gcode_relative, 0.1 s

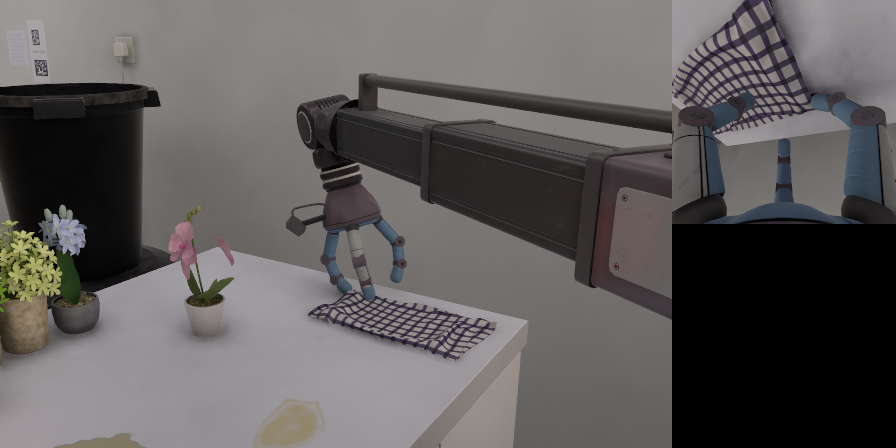R 821 143 1006, -21 -22 -95, 95 -27 -15, 72, tips 0 -45 146, 37 21 145, -38 22 146. Camera -77 369 1367, 94 -18 -28, -19 -98 0

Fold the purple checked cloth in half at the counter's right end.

G91 G1 X1.5 Y-2.3 Z-0.9 A0.0 B0.0 C0.0 S74.4
